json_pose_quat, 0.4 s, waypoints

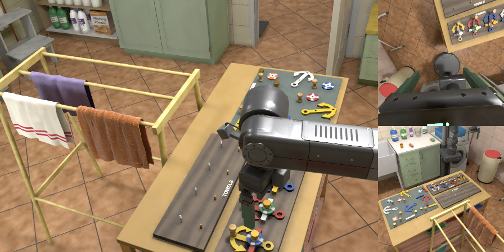R 430 84 449, 0 0 -100, 0 -100 0, 110. Base. Camera 169 565 1109, 52 -57 -64, -80 -59 -12
{"arm": {"position": [0.430, 0.084, 0.449], "rotation": [0.000, 1.000, 0.000, 0.000], "gripper": 0.110}, "base": [0.000, 0.000, 0.000]}

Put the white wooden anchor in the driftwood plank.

{"arm": {"position": [0.430, 0.086, 0.449]}, "base": [0.003, -0.010, 0.004]}
